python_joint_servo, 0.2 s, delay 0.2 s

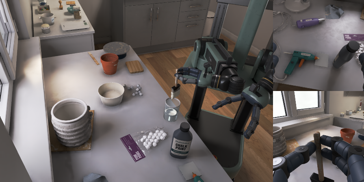R joints -22 96 10 92 113 -7, 445 -252 286, -1 -100 -7, -100 0 3, 5, tips 0 -12 145, 12 10 147, -12 11 146. L joints -7 113 81 25 -69 60, 655 -4 297, 60 -48 -64, -62 -79 0, 126, tips 0 75 145, 12 -74 147, -12 -74 147. Torso joints 488. Camera 1303 -96 853, -72 -30 -62, -41 91 3
right.servo_j([-0.386, 1.679, 0.010, 1.604, 1.968, -0.116])
right.gripper.move(0.005)
right.move_thumb(0.000, -0.012, 0.145)
right.move_index(0.012, 0.010, 0.147)
right.move_middle(-0.012, 0.011, 0.146)
left.servo_j([-0.127, 1.973, 0.081, 0.438, -1.206, 1.041])
left.gripper.move(0.126)
left.move_thumb(0.000, 0.075, 0.145)
left.move_index(0.012, -0.074, 0.147)
left.move_middle(-0.012, -0.074, 0.147)
torso.move(0.488)

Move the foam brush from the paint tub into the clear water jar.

right.servo_j([-0.374, 1.639, 0.008, 1.635, 1.954, -0.068])
right.gripper.move(0.000)
right.move_thumb(0.000, -0.002, 0.142)
right.move_index(0.012, 0.001, 0.144)
right.move_middle(-0.012, 0.005, 0.144)
left.move_index(0.012, -0.074, 0.146)
left.move_middle(-0.012, -0.073, 0.147)
